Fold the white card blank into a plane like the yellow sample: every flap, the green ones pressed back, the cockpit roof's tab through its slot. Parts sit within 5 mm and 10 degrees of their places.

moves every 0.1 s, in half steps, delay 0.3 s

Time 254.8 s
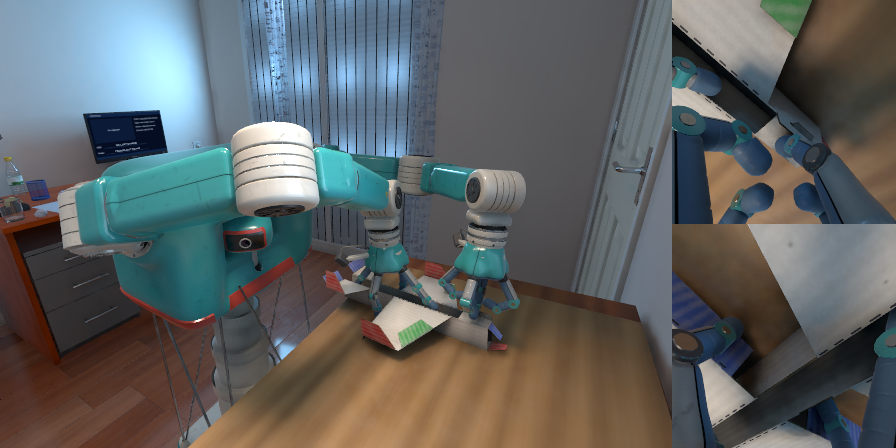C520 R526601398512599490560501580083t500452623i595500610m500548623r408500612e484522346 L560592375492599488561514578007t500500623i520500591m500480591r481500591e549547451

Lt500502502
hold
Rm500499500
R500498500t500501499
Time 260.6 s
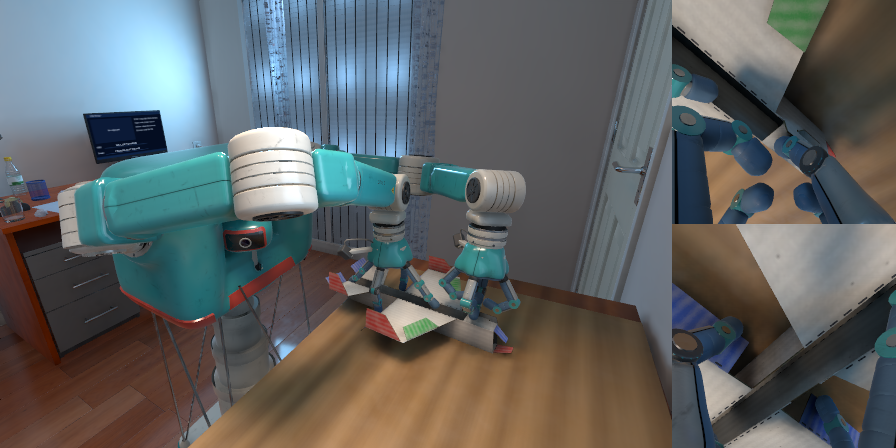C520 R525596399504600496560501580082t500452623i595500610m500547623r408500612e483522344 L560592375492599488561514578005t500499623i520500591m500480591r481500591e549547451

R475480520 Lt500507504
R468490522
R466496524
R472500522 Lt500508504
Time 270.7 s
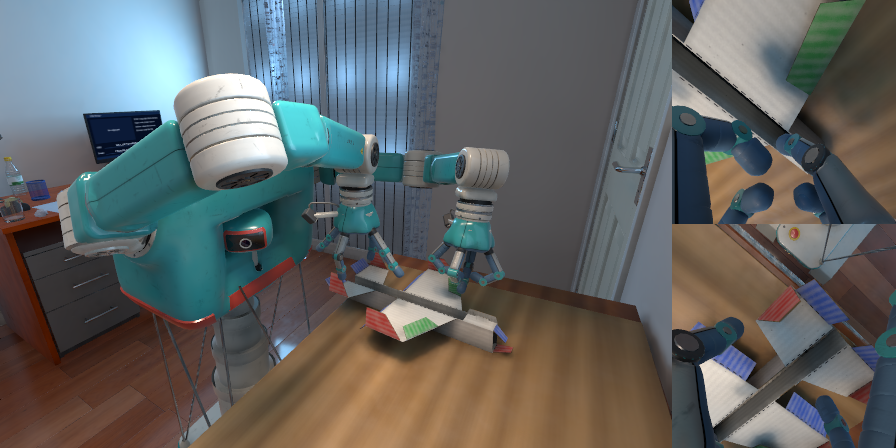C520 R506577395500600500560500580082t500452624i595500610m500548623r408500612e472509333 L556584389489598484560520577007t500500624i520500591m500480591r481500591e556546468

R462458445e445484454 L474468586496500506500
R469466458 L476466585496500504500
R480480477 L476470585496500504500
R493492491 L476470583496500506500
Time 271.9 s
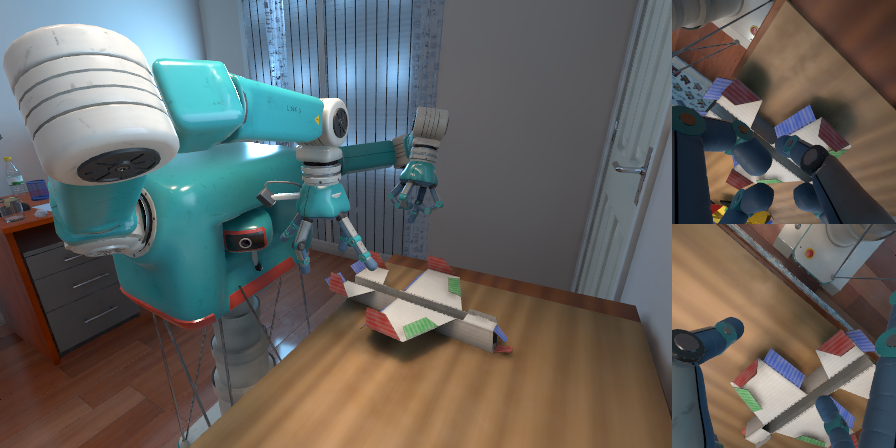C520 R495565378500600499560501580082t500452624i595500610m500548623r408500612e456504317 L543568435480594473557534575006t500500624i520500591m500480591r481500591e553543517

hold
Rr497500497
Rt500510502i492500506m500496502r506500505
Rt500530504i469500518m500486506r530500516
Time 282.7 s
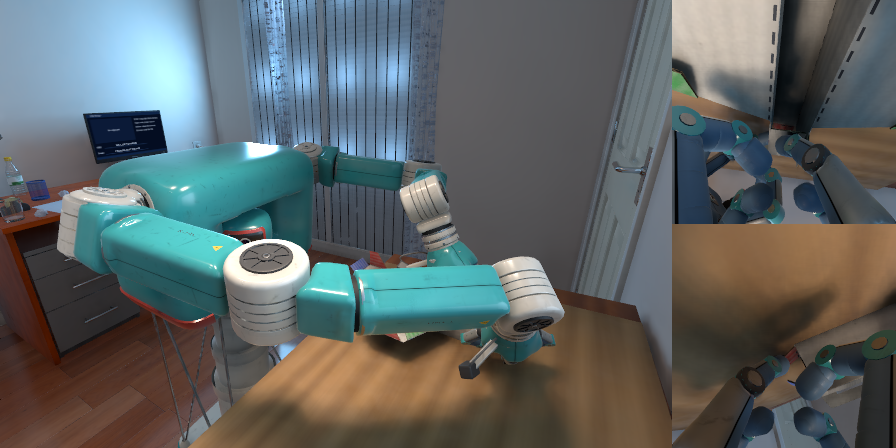C520 R568600364525580555510442581009t500497625i520500591m500519591r481500591e481554334 L559592376536587466480542588007t500500623i520500591m500480591r481500591e554553464

Rt500508496
hold
Rt500508495
Lt500511505
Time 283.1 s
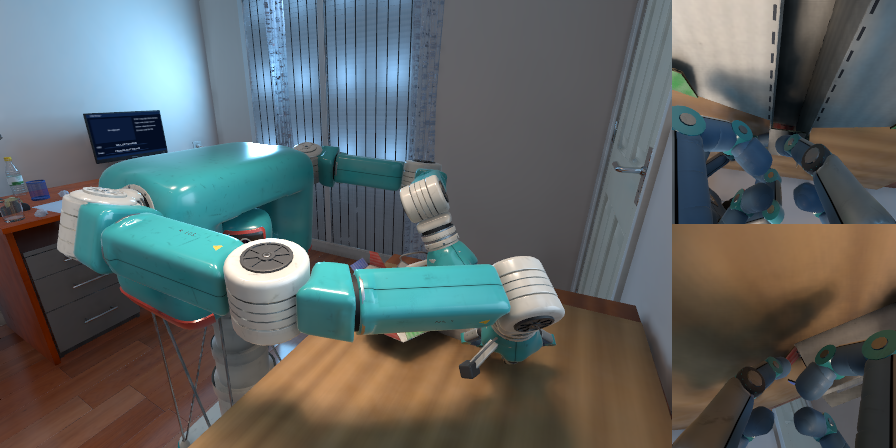C520 R567600364525580555510442581008t500498624i520500591m500519591r481500591e481554334 L559592376536587466480542588007t500501623i520500591m500480591r481500591e554553464

hold
hold
hold
hold
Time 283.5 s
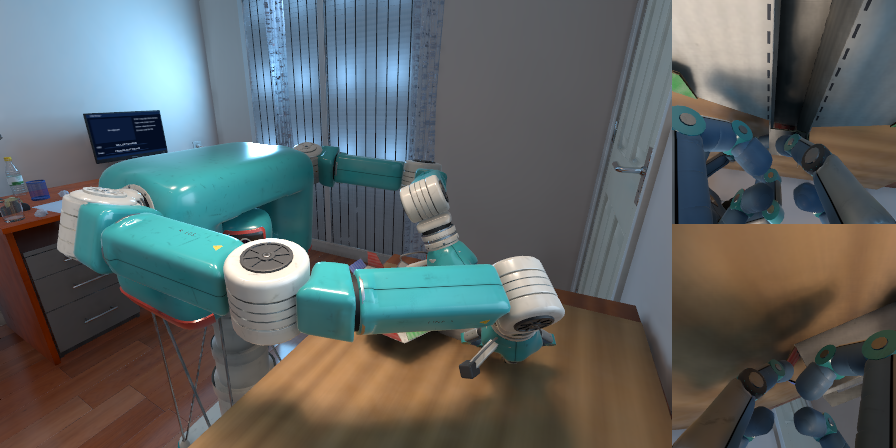C520 R568600364525580555510442581005t500501622i520500591m500519591r481500591e481554334 L559592376536587466480542588007t500501623i520500591m500480591r481500591e554553464

Rt500504498 Lt500510505
hold
hold
R500500506t500503498 Lt500510504
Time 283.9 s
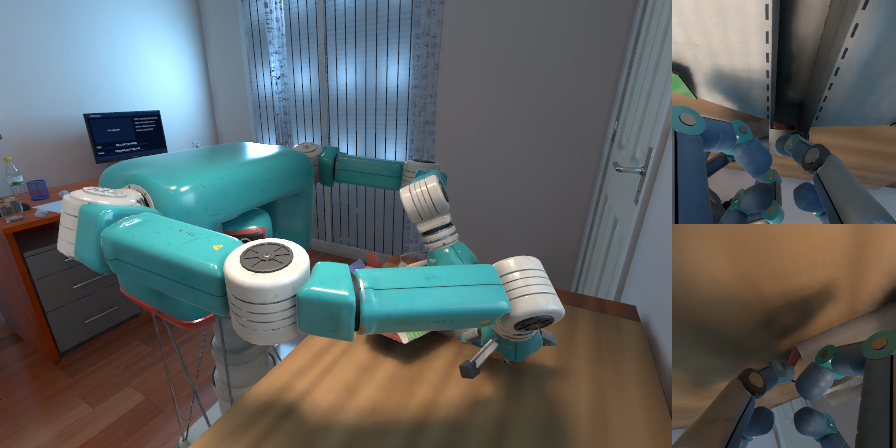C520 R568600364525580555510442581005t500502622i520500591m500519591r481500591e481554334 L559592376536587466480542588007t500501624i520500591m500480591r481500591e554553464

R498504506
R496504498500498498500t500502499
R497502490498496496500
R505504484496496494500t500499501
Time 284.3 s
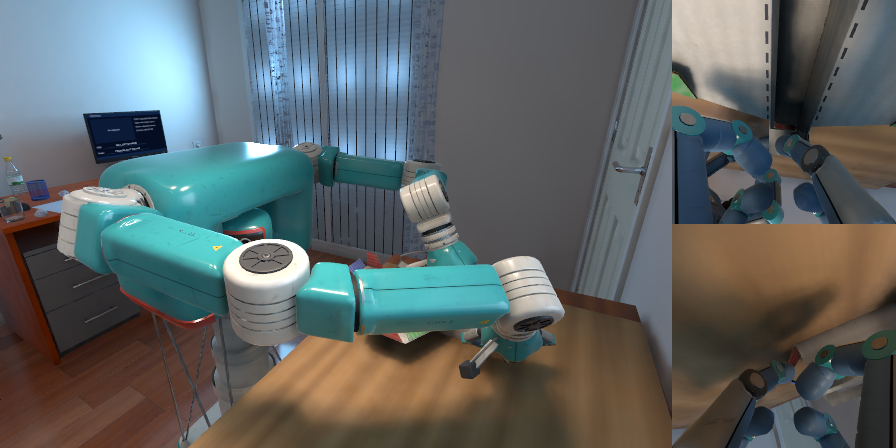C520 R567600364526580555510441580003t500503621i520500591m500519591r481500591e481554333 L559592376536587466480542588007t500501623i520500591m500480591r481500591e554553464

R515508485495496492500t500497502
R520508493495494492500t500497502 Lt500509505
R520504501495496492500
R515502509
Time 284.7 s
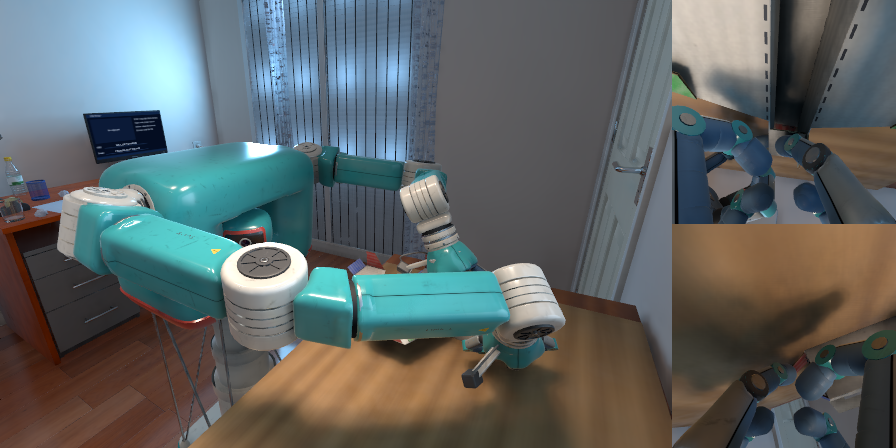C520 R569602362528580554505443582004t500503622i520500591m500519591r481500591e482555334 L559593376535587466480542588007t500500623i520500591m500480591r481500591e554553464

R511500511t500499500
R505498508 Lt500510504
hold
hold
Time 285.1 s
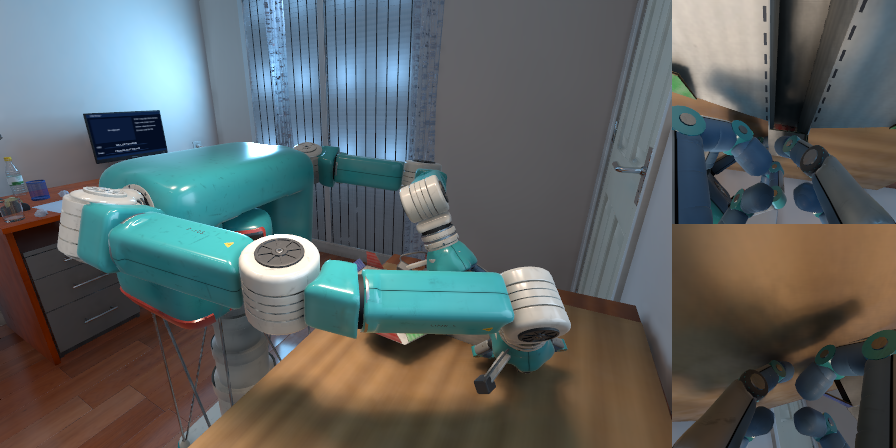C520 R572603363530580552502445583005t500501623i520500591m500519591r481500591e485555341 L559592376535587466480542588006t500499623i520500591m500480591r481500591e554553464

hold
R493494491500498500500
R483488485t500499501
R477486486502502504500e481492453
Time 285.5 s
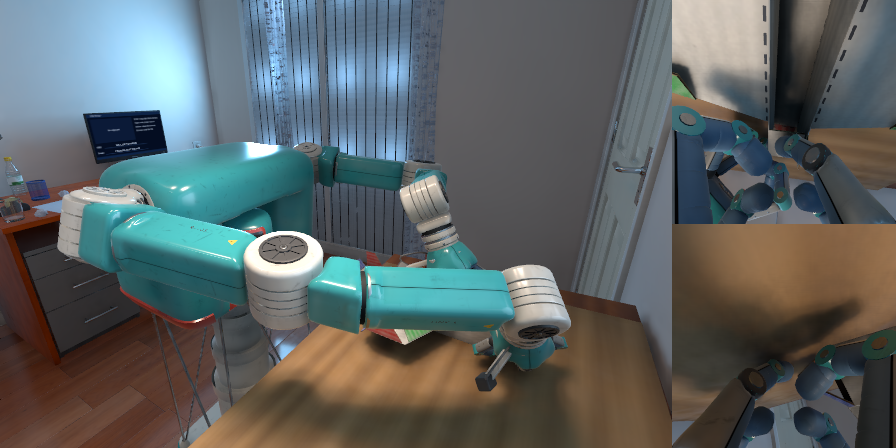C520 R573603363530580552502445583006t500501623i520500591m500519591r481500591e485554341 L559593376535587466480542588006t500500623i520500591m500480591r481500591e554553464

R472488496504504506500
R476490506505504508500 Lt500509505
R481494513507506511500
R491494517
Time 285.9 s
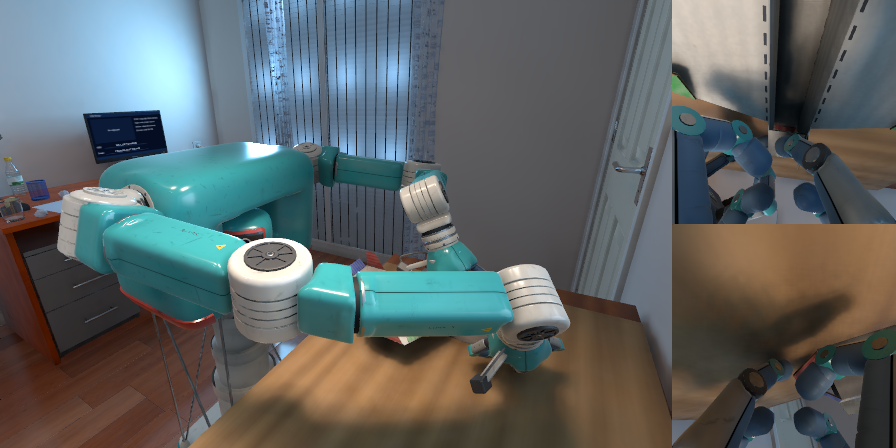C520 R568601361528580553504444583007t500500624i520500591m500519591r481500591e481553332 L559593376535587466480542588006t500500623i520500591m500480591r481500591e554553464

R499496518504502502500
R503498514
R505498514
R505496508
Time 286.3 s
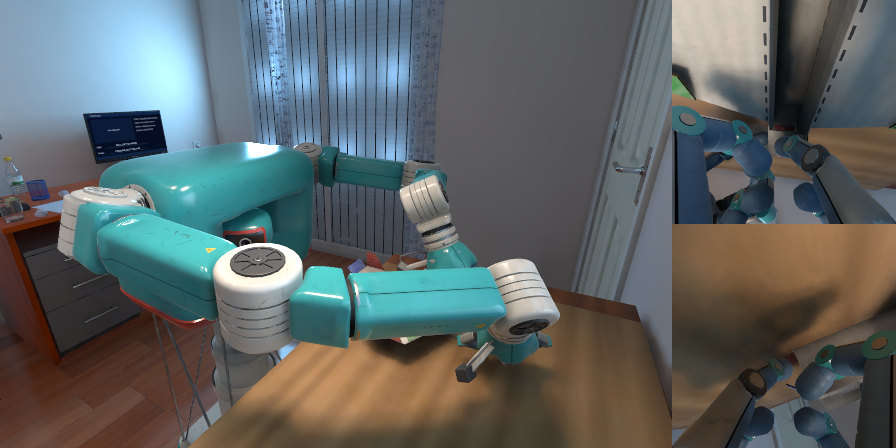C520 R566600364526579555509441580007t500500624i520500591m500519591r481500591e480554330 L559593376535587466480542588006t500500623i520500591m500480591r481500591e554553464

R504494502
R504492498
R504492498
R504494500
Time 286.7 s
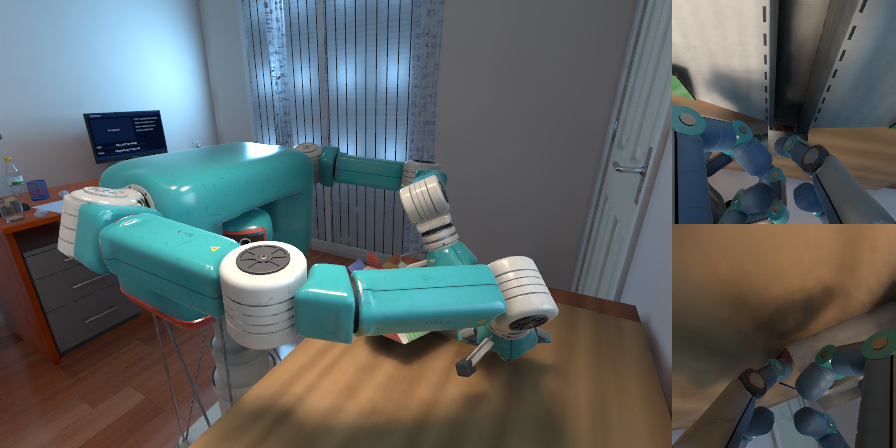C520 R567600366526579556509441580007t500500624i520500591m500519591r481500591e481554332 L559593376535587466480542588006t500500623i520500591m500480591r481500591e554553464

hold
hold
Lt500510504
hold
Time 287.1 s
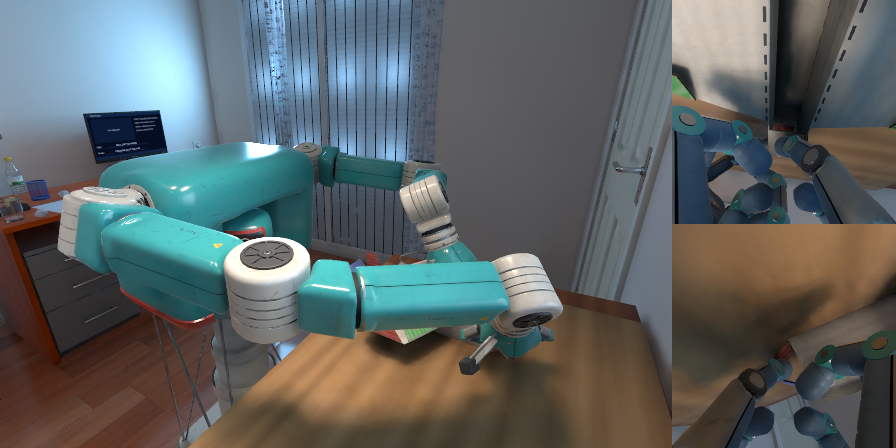C520 R568599366526579556509441580007t500500624i520500591m500519591r481500591e482553334 L559593376535587466480542588006t500499623i520500591m500480591r481500591e554553464

hold
R500496498
R500494498
Lt500509505
hold
R494502502
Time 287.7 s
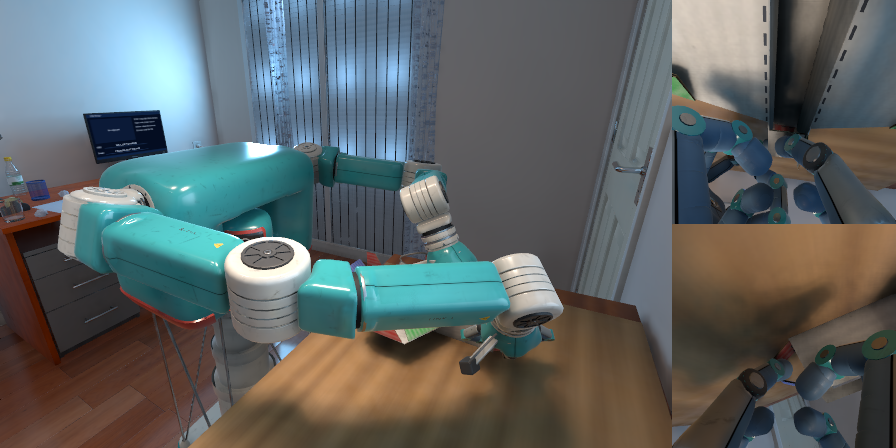C520 R568599365526579556509441580007t500500624i520500591m500519591r481500591e482553334 L559593376535587466480542588006t500500622i520500591m500480591r481500591e554553464

R490508501
R488508495
R491502489
R495500484498498500500
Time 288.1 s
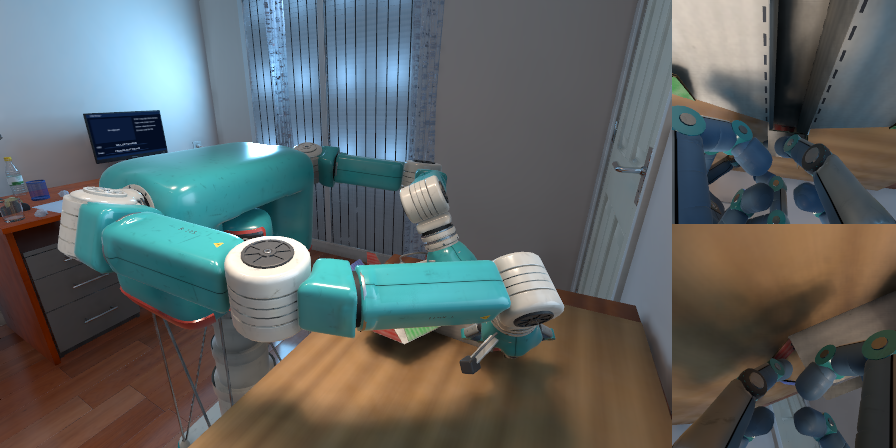C520 R567600366526579556509441580007t500500624i520500591m500519591r481500591e481554332 L559593376535587466480542588006t500500623i520500591m500480591r481500591e554553464

R499500482496498498500
R511504485494496494500
R521506487495494490500
R526506498495494492500
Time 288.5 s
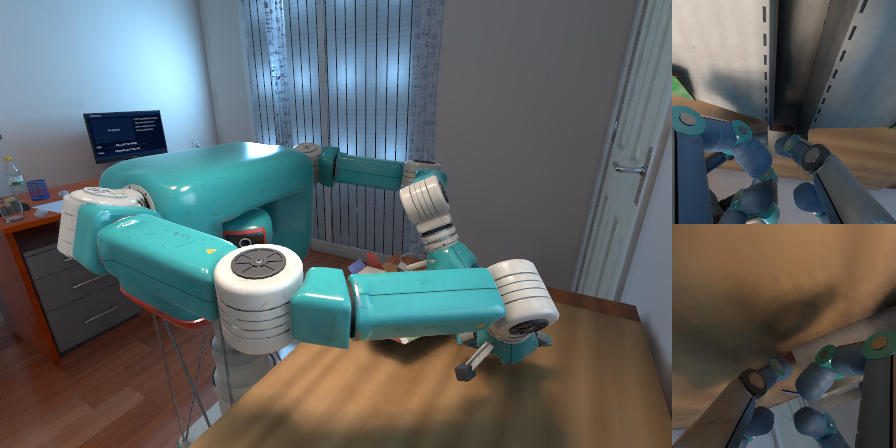C520 R566601363525580555508442581007t500500624i520500591m500519591r481500591e480554330 L559593376535587466480542588006t500500623i520500591m500480591r481500591e554553464

R526504506496496494500
R517502511498498496500
R509502513498500498500
R501500510
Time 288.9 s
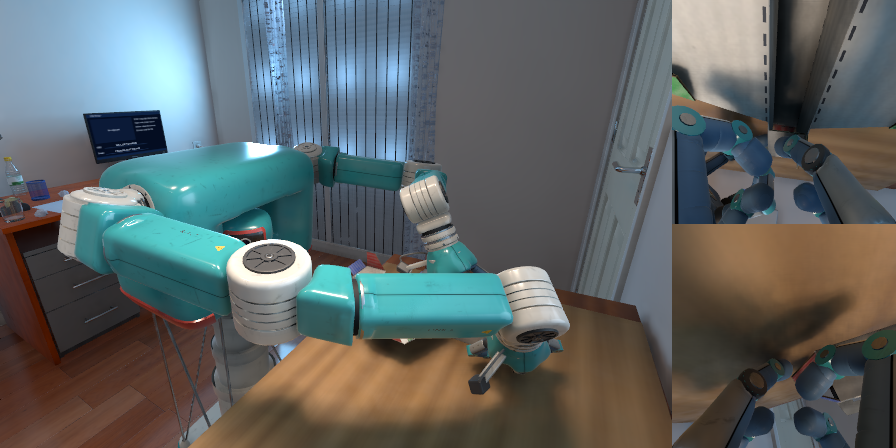C520 R571602361528580553502444583007t500500624i520500591m500519591r481500591e484554339 L559593376535587466480542588006t500500623i520500591m500480591r481500591e554553464

R495498510
R492498505
R490496505502502502500
R490494505504502504500
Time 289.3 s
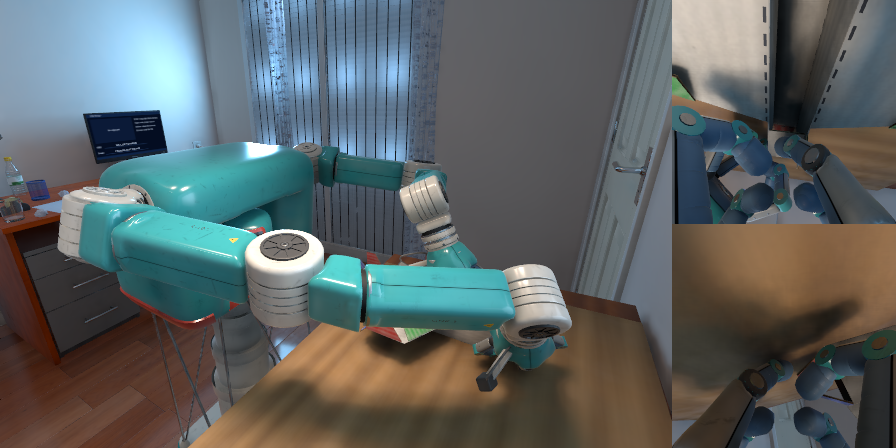C520 R572603364529580553501445583006t500500623i520500591m500519591r481500591e484554340 L559593376535587466480542588006t500499623i520500591m500480591r481500591e554553464

R490494505504502506500
R491494507504504506500
R492496505504504506500
R494496504504504506500
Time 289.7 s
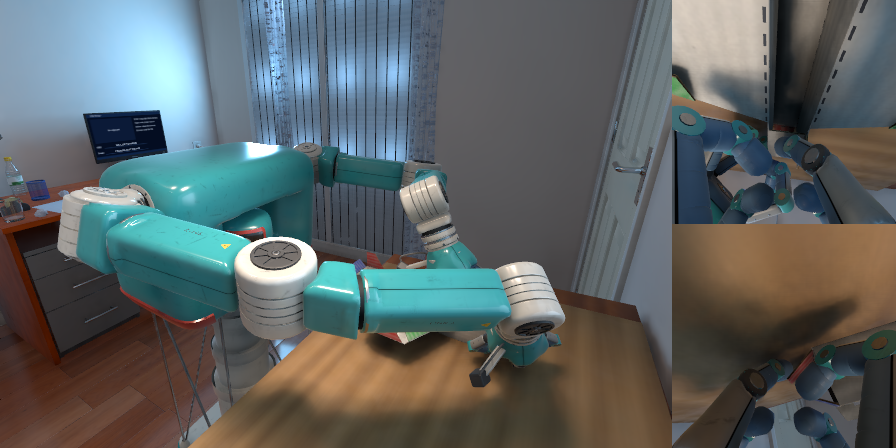C520 R570602365528580553503444583006t500500624i520500591m500519591r481500591e483555337 L559593376535587466480542588006t500500623i520500591m500480591r481500591e554553464

R496496504504504506500
Rt500500499
R498496502502500500500
Rt500501499
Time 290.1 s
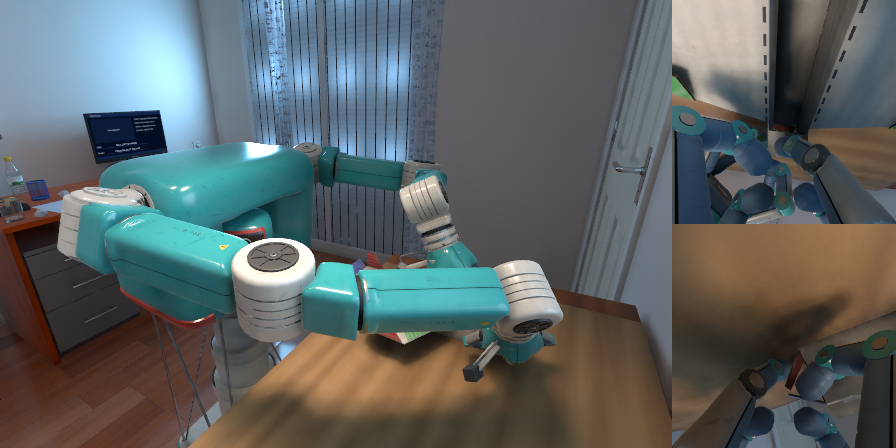C520 R569602366526580555508442581007t500500624i520500591m500519591r481500591e483555336 L559593376535587466480542588006t500499623i520500591m500480591r481500591e554553464

R498498500
Rt500501500
hold
Lt500510505
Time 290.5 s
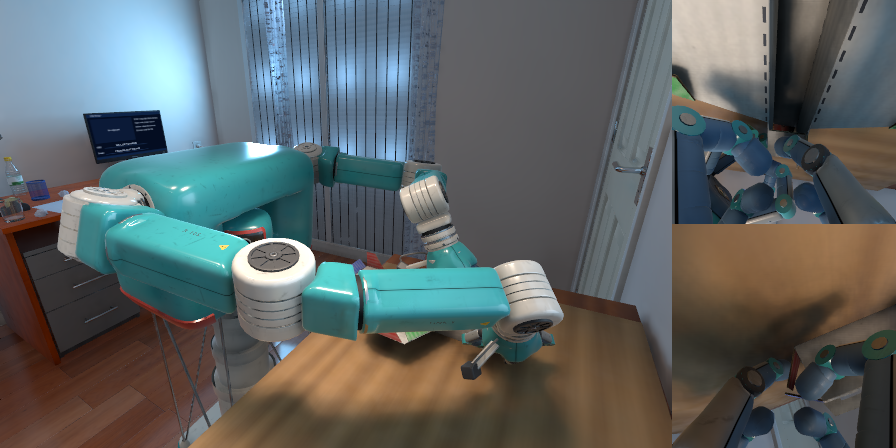C520 R569602366525579555509441580007t500500623i520500591m500519591r481500591e483555336 L559593376535587466480542588006t500499623i520500591m500480591r481500591e554553464

R498496502
R494496502
R494496504
R494496504
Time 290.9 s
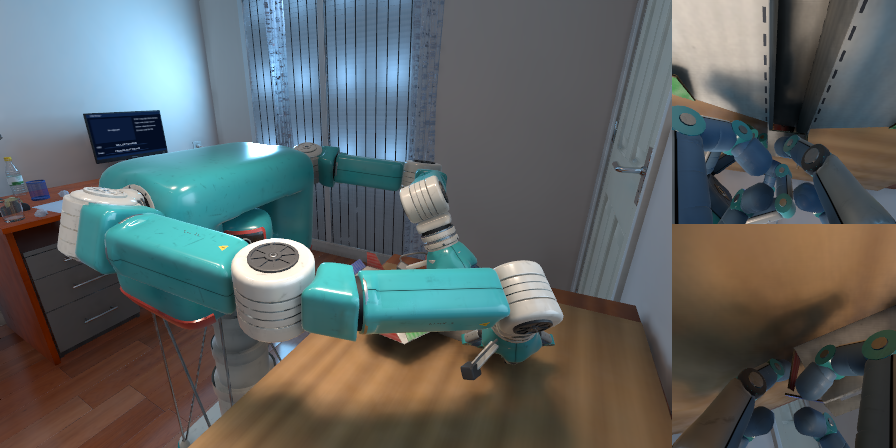C520 R569602366525579555509441580006t500500623i520500591m500519591r481500591e482555336 L559593376535587466480542588006t500499623i520500591m500480591r481500591e554553464

R496496506
R496498504
hold
R498498500
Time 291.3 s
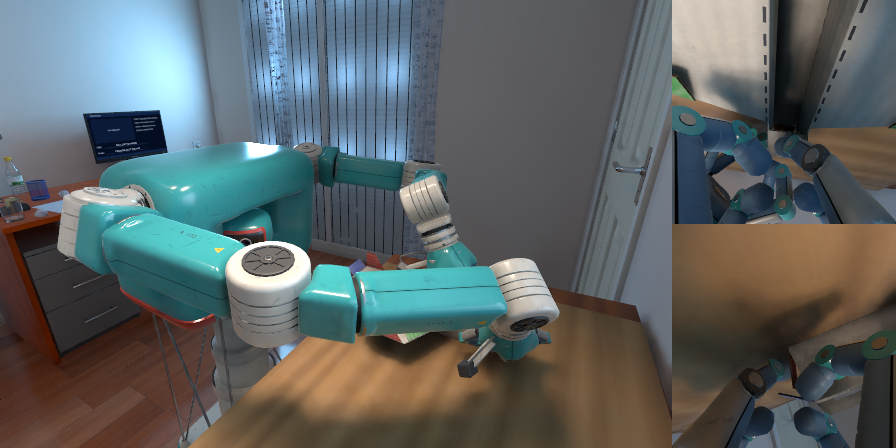C520 R567601367525579555509441580006t500500623i520500591m500519591r481500591e481555334 L559593376535587466480542588006t500499623i520500591m500480591r481500591e554553464

Rt500501500
hold
hold
R502498498
R506500496
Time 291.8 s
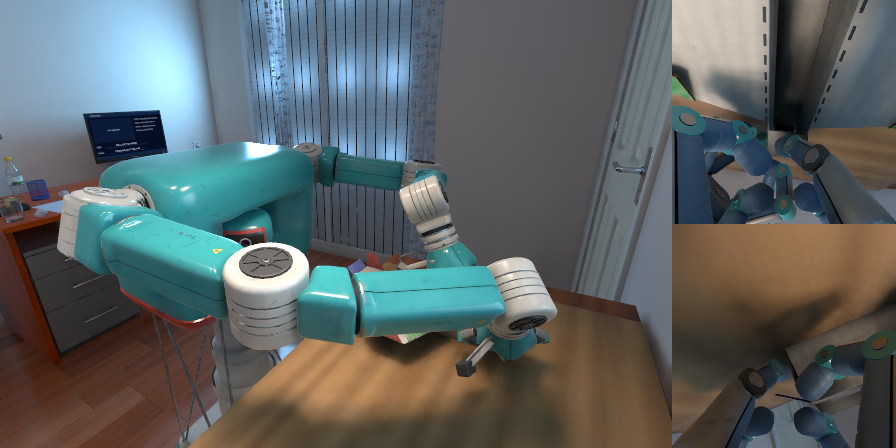C520 R567601367525579555509441580006t500500623i520500591m500519591r481500591e481555333 L559593376535587466480542588006t500500623i520500591m500480591r481500591e554553464

R508500497498498498500
R510500495496498496500t500499500
R511500493494496494500
R513500491495496492500
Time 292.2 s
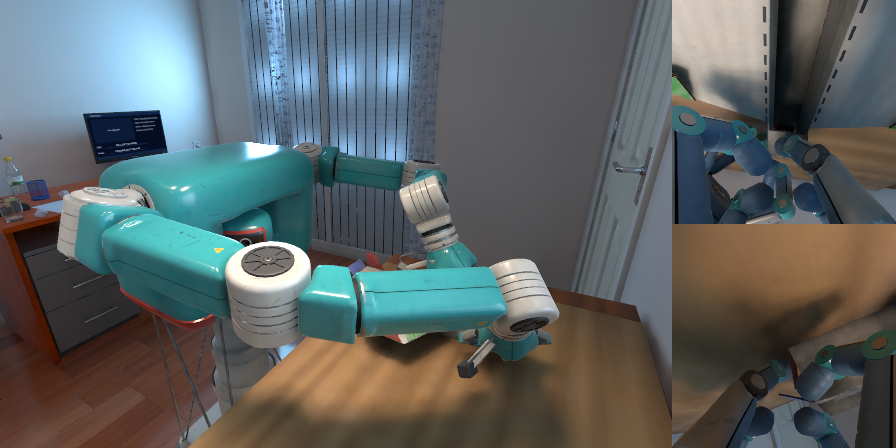C520 R568602366525579555509441580005t500501623i520500591m500519591r481500591e482555335 L559593376535587466480542588006t500499623i520500591m500480591r481500591e554553464

R513500491495496492500
R515500491496496494500
R513496491498498496500
R511494493
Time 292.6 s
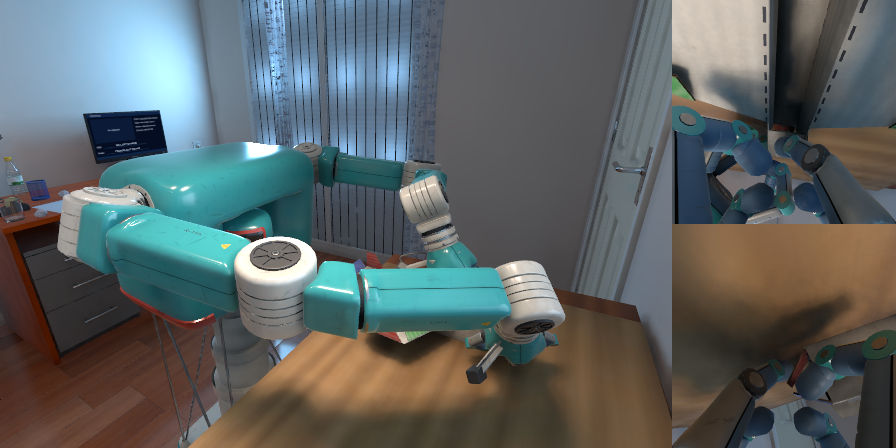C520 R571602365528580553504444583006t500500623i520500591m500519591r481500591e484555338 L559593376535587466480542588006t500499623i520500591m500480591r481500591e554553464

R504494494 Lt500511505
hold
hold
hold
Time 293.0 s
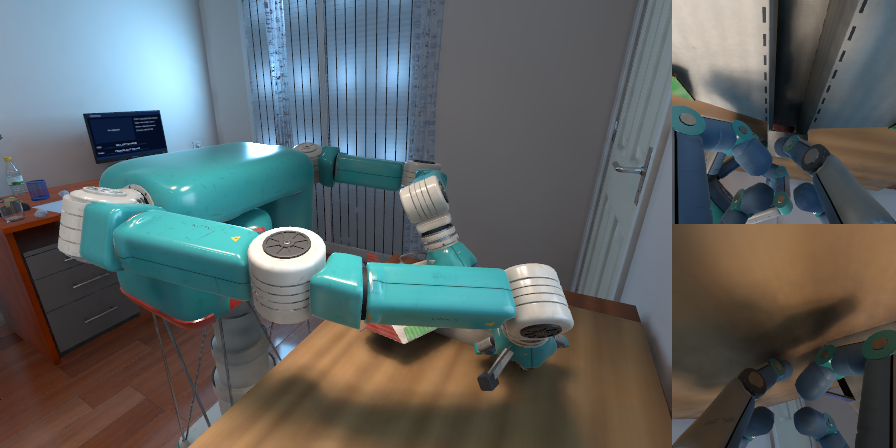C520 R574602363529580553501444583006t500500623i520500591m500519591r481500591e487553346 L559593376535587466480542588006t500499623i520500591m500480591r481500591e554553464

R500490502
R500480502
R498472502
R496472504
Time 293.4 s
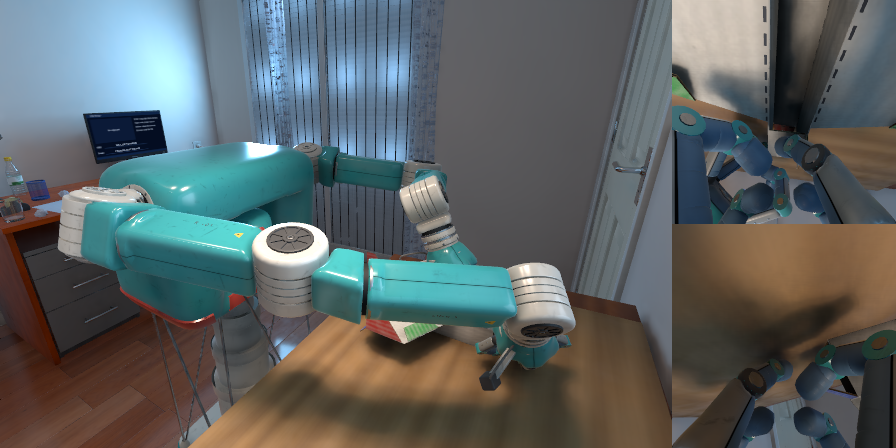C520 R573602363529580553501445583006t500500623i520500591m500519591r481500591e486553345 L559593376535587466480542588006t500500623i520500591m500480591r481500591e554553464

R496480502
hold
hold
hold
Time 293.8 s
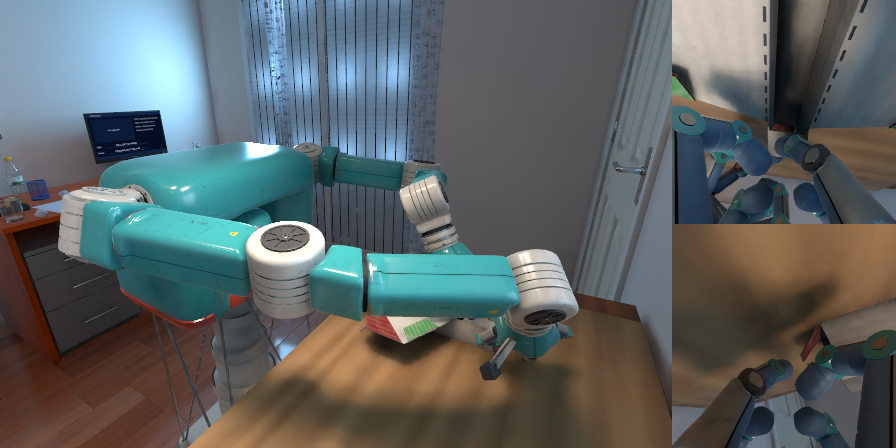C520 R573597363529580553501445583006t500500623i520500591m500519591r481500591e485551341 L559593376535587466480542588006t500500623i520500591m500480591r481500591e554553464

R496490506502500502500
R489484511502502504500e492492477
R485486513504504504500e486490465
R483494513504504506500e488498473
R487500509504502504500e493504483 Lt500510505
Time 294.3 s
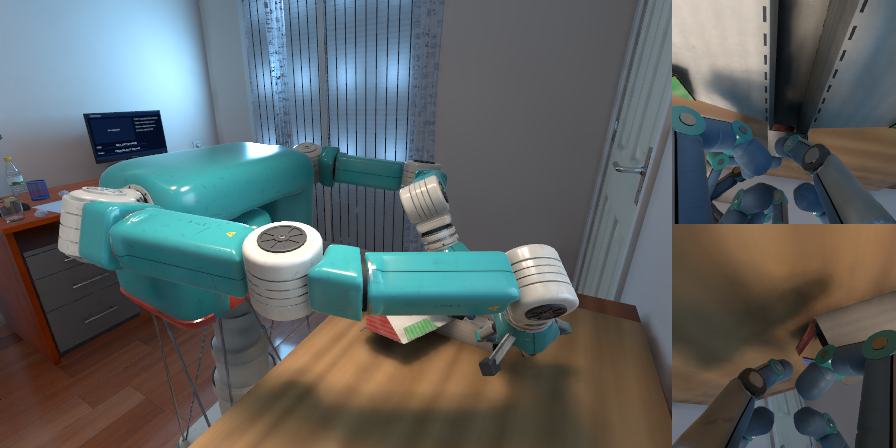C520 R572596364528580553502444583006t500500623i520500591m500519591r481500591e484550339 L559593376535587466480542588006t500500623i520500591m500480591r481500591e554553464

R492506505504502504500
R494510502
R496508502502500502500
R498506502
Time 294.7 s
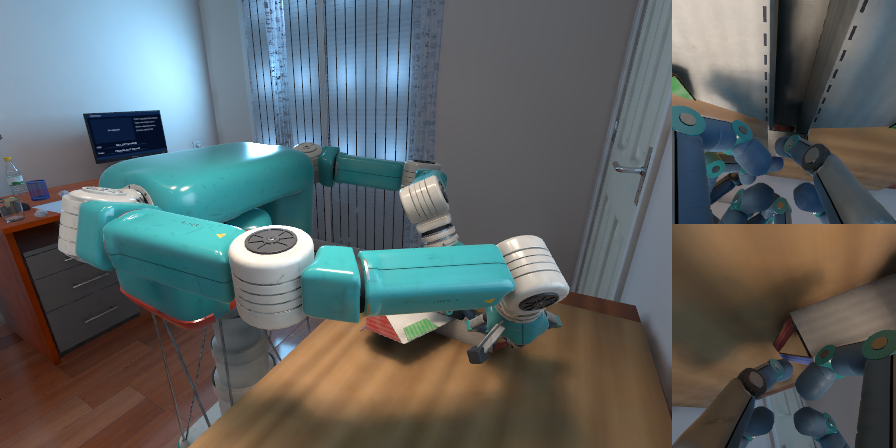C520 R569595366527580554506442582006t500500623i520500591m500519591r481500591e482550335 L559593376535587466480542588006t500499623i520500591m500480591r481500591e554553464

hold
hold
hold
R500492498
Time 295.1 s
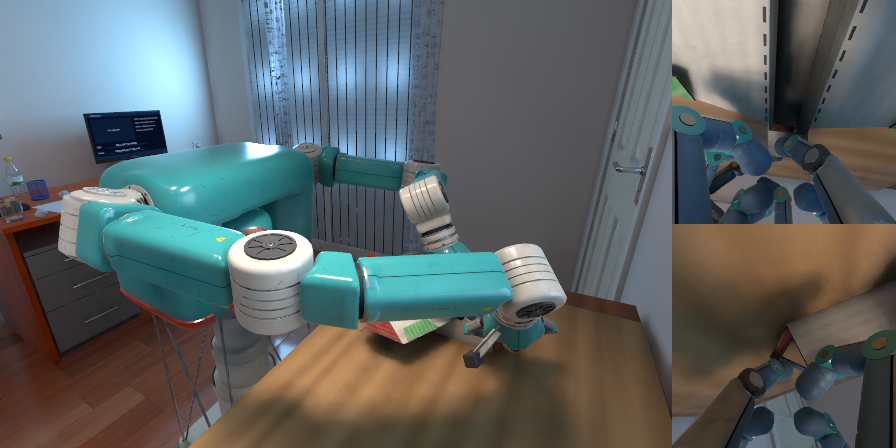C520 R569597367526579555507441581006t500500623i520500591m500519591r481500591e482552335 L559593376535587466480542588006t500500623i520500591m500480591r481500591e554553464

R502488496498500498500
R508486495496498496500
R513488491496496494500
R515490491496496494500
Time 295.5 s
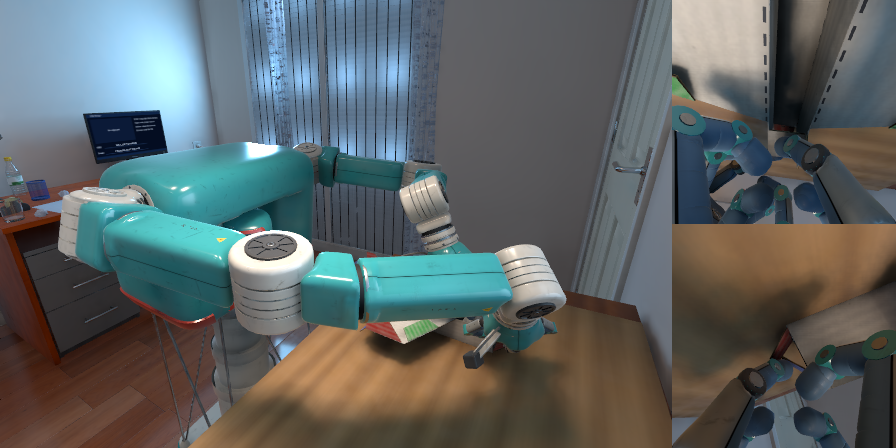C520 R569596366526579555507442581006t500500623i520500591m500519591r481500591e482551335 L559593376535587466480542588006t500500623i520500591m500480591r481500591e554553464

R517492489494496494500
R511494493
hold
R500498498500500498500 Lt500511505
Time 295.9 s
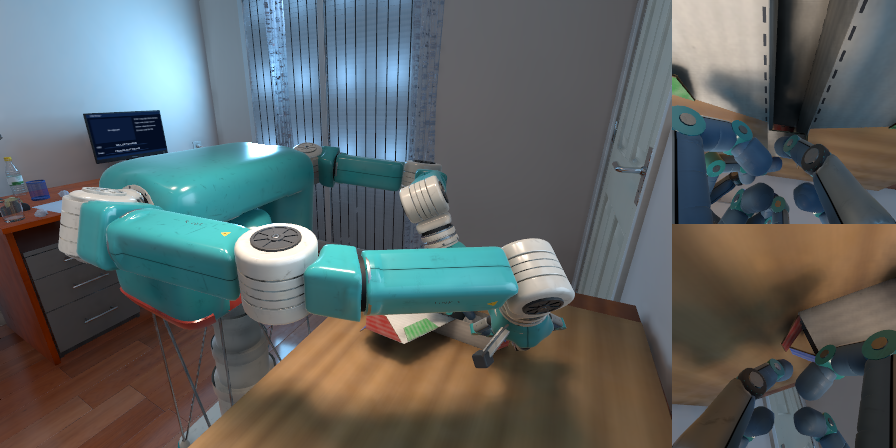C520 R572595364528580553503444583006t500500623i520500591m500519591r481500591e485549340 L559593376535587466480542588006t500500623i520500591m500480591r481500591e554553464

hold
hold
R498488494 L500500502
R497476486 L500494502
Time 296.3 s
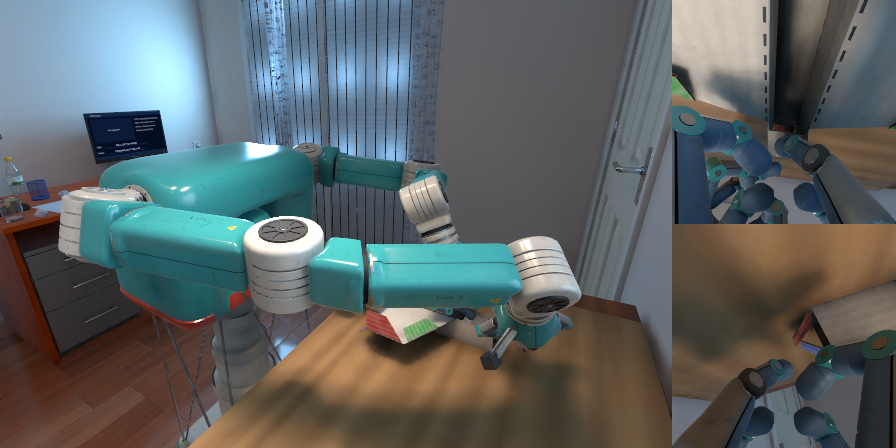C520 R573594363529580553501445583006t500500623i520500591m500519591r481500591e485549341 L559593376535587466480542588006t500500623i520500591m500480591r481500591e554553464

R491468481 L498488502
R485466483498502502500 L498482504502502500500t500508504
R472470492494506506500 L495476516504514504500
R459476507489510509500 L492468534504526506500t500498499
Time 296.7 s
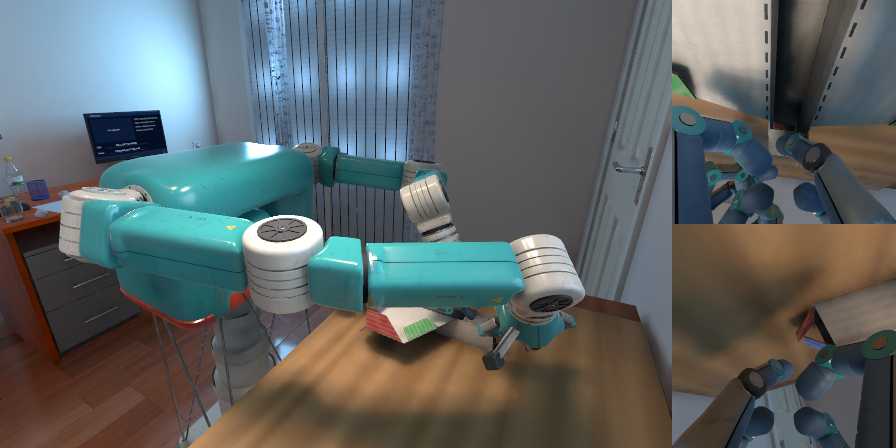C520 R573592361529580553501445583006t500500623i520500591m500519591r481500591e485548339 L559592376535587466480542589009t500503625i520500591m500480591r481500591e554552464

R447480514489512511500 L486468551503530508500t500492497
R439478518489512513500e462464445 L482470563503530508500t500491496
R433474519487512513500 L481472573505532508500
R426472521487512513500 L479470579505532508500
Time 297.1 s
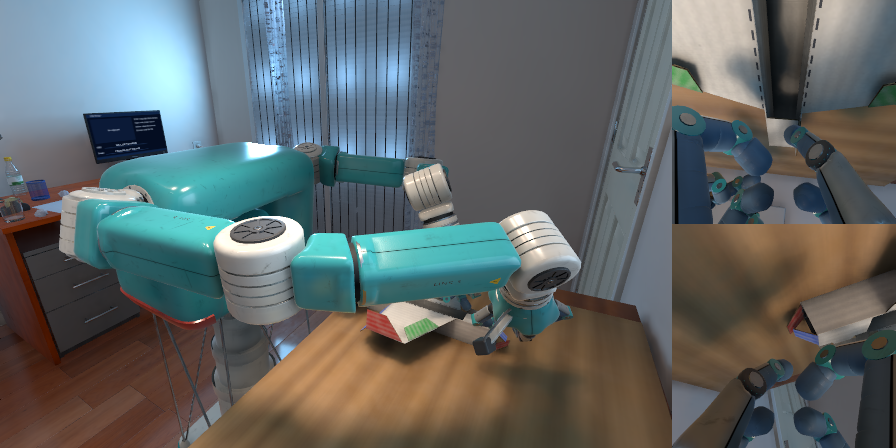C520 R566587360528584547508450586006t500500623i520500591m500519591r481500591e478543326 L558587380528589464490540591014t500508627i520500591m500480591r481500591e556550471

R420472523489514511500 L476468583503532508500
R416472522489514511500 L476466585503532508500
R414470524487512513500e465448478 L476468587505530508500
R412470524487512515500e469444486 L476468587505530508500
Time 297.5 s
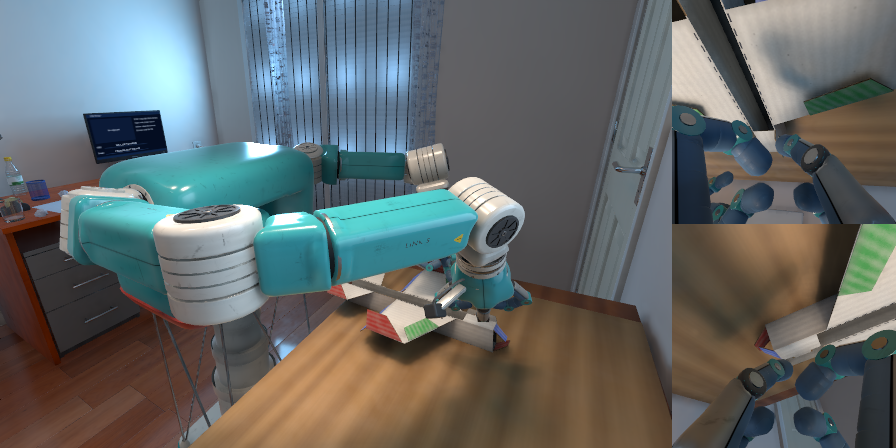C520 R551582364524590536521459589006t500500623i520500591m500519591r481500591e470534317 L553581396514592462510537593007t500500624i520500591m500480591r481500591e558548487

R412468524489512513500 L476468585503532508500
R412470524489512513500 L477470579505532508500
R416470522489514513500 L479470573505532508500e484478557
R418472523487514513500 L481474567503532508500
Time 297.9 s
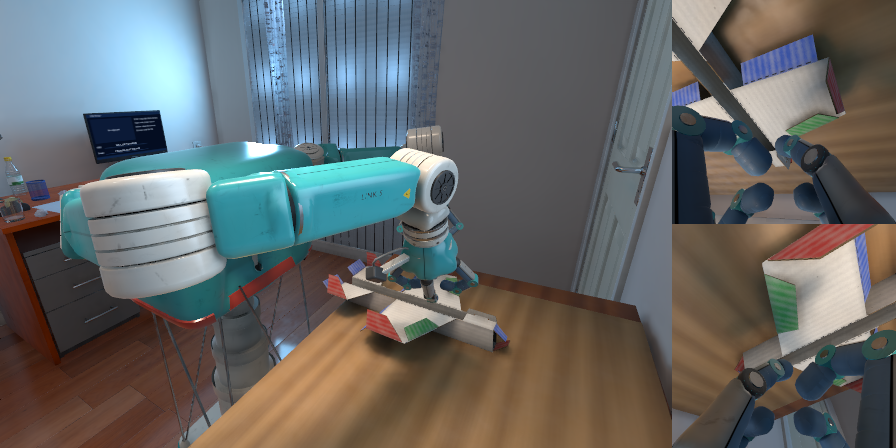C520 R533576368519595525533470590006t500500623i520500591m500519591r481500591e462523312 L548575415500593464529535589007t500500624i520500591m500480591r481500591e557545504

R420472523487512513500 L484476559503532508500
R422474521487512513500 L487482547506528506500
R431476517489512513500 L492488526504518504500
R437478516489512513500
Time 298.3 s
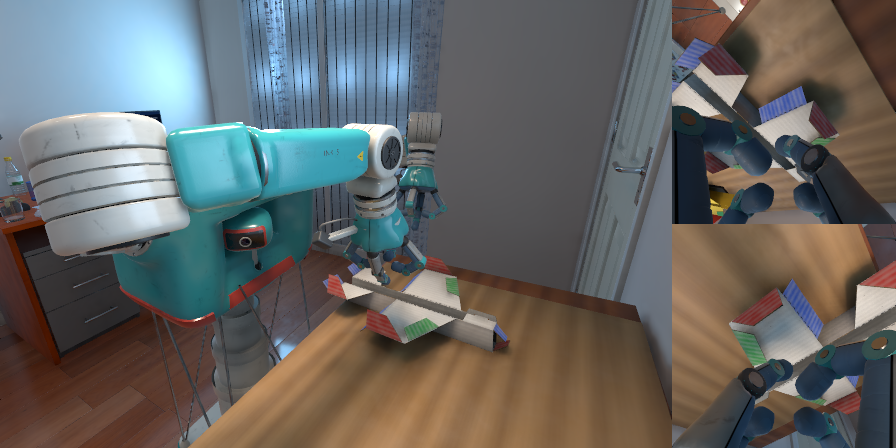C520 R514570372512598514544482588006t500500623i520500591m500519591r481500591e457514312 L543569430486594468547535581007t500500624i520500591m500480591r481500591e554542516

R447480516487514513500e495466520
R455482513487512513500
R473490508493508508500 L500496500
R490494503
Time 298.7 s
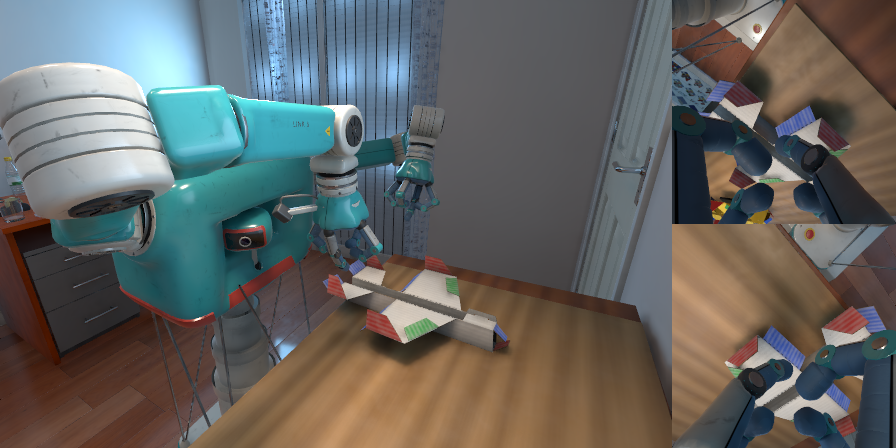C520 R500566375504600504553494584006t500500623i520500591m500519591r481500591e455507315 L541567435480594472555535576007t500500624i520500591m500480591r481500591e553542517

R498498502500500500500
hold
hold
hold
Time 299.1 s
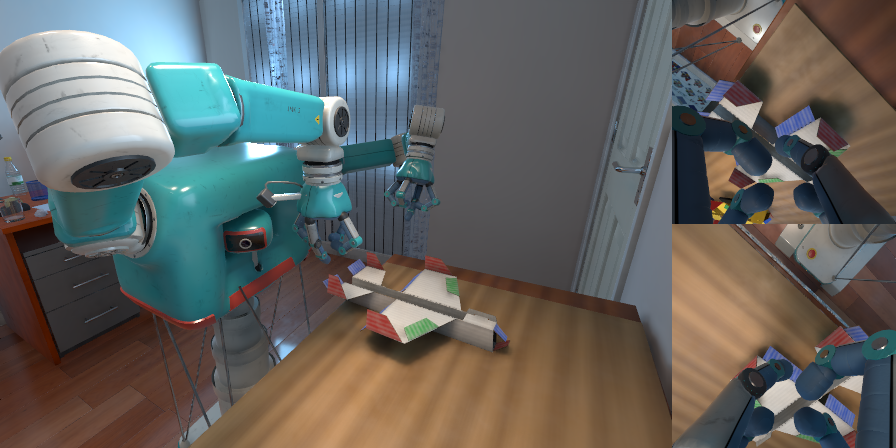C520 R495564376500600500558500582006t500500623i520500591m500519591r481500591e455505316 L542567435480594472555534576007t500500624i520500591m500480591r481500591e553542517

hold
hold
hold
hold
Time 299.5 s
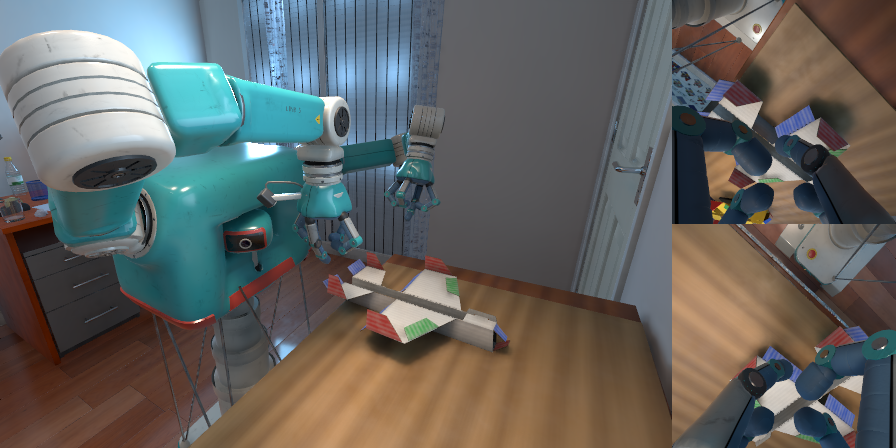C520 R495565376500600499557501582006t500500623i520500591m500519591r481500591e455505316 L542567435480594472555534576007t500500624i520500591m500480591r481500591e553542517

hold
hold
hold
hold
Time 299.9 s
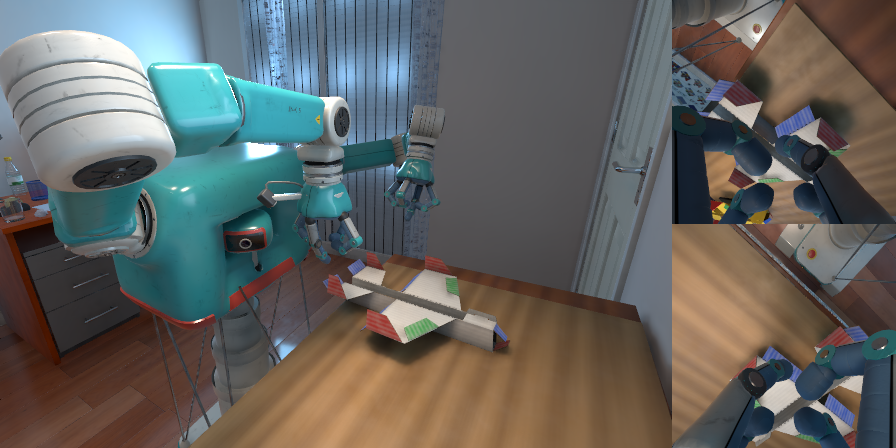C520 R495565376500600499557501582006t500500623i520500591m500519591r481500591e455505316 L542567435480594472555534576007t500500624i520500591m500480591r481500591e553542517

hold
hold
hold
hold
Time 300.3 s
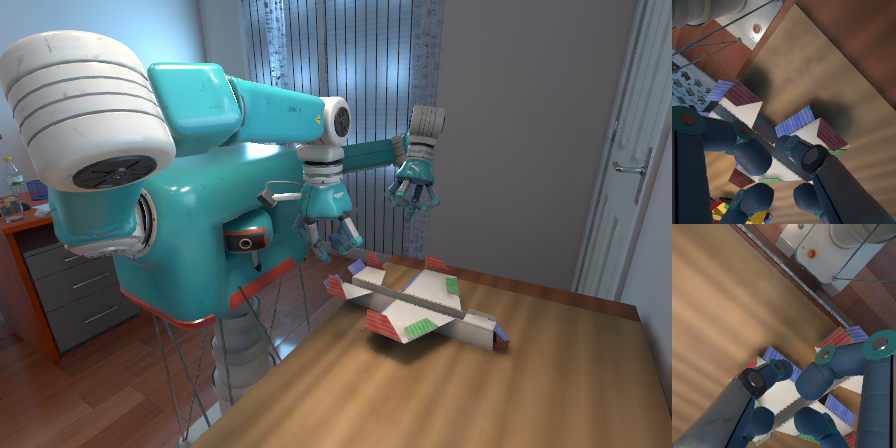C520 R495565376500600499557501582006t500500623i520500591m500519591r481500591e455505316 L542567435480594472555534576007t500500624i520500591m500480591r481500591e553542517

done
